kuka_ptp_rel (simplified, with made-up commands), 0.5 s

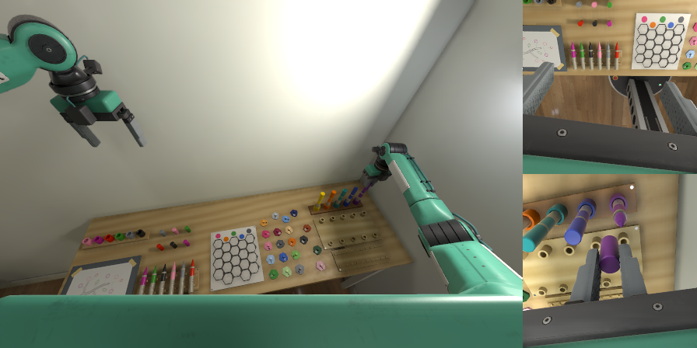R joints 41 35 -23 53 42 -89 -15, 670 -518 198, -1 1 -100, 17 -98 -1, 19. L joints 119 67 -104 112 105 -98 45, 502 365 599, 0 0 -100, 0 -100 0, 110. Torso joints 922. Base. Head 0 49. Camera 134 0 901, 65 0 -76, 0 -100 0

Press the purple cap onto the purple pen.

R: PTP_REL {A1 3.12, A2 -1.47, A3 -0.69, A4 -6.93, A5 -0.78, A6 2.62, A7 -3.07}
R: GRIP(8.9)
L: PTP_REL {A1 0.02, A2 0.04, A3 0.01, A4 0.06, A5 0.00, A6 -0.01, A7 0.03}
